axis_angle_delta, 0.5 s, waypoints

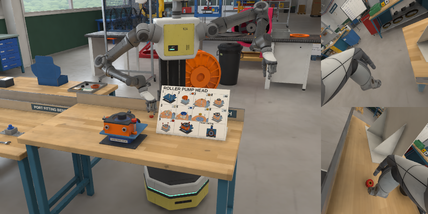R 258 -229 894, 0 0 -100, 86 50 0, 25, tips 14 22 134, 17 80 135, 7 47 80, -11 44 71. L 486 477 1159, 0 -1 -100, -100 0 0, 24, tips 14 -23 134, 16 -79 135, 7 -47 80, -11 -44 72. Base. Camera 2111 -485 1638, -92 16 -35, 18 98 -2

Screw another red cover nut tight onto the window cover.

right position: 0.1 0.0 -2.6; gripper: 2.5; thumb: 0.0 0.0 0.0; middle: 0.0 0.0 0.0; ring: 0.0 0.0 0.0
left position: 0.0 0.0 0.0; gripper: 2.4; thumb: 0.0 0.0 0.1; index: 0.0 0.0 -0.1; middle: 0.0 0.0 0.1; ring: 0.0 0.0 0.0
base: 0.0 0.0 0.0
